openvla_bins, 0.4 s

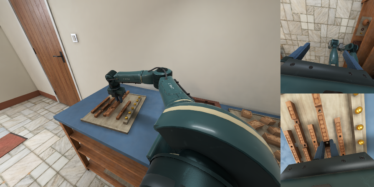R -152 53 719, 7 74 67, 95 15 -27, 18. L -379 369 5, -1 87 50, 54 -41 73, 110. Base. Head -57 30. Camera 470, 0 -87 -50

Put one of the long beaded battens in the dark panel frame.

186 118 126 129 168 149 20 128 128 128 128 128 128 255 128 128 128 128 128
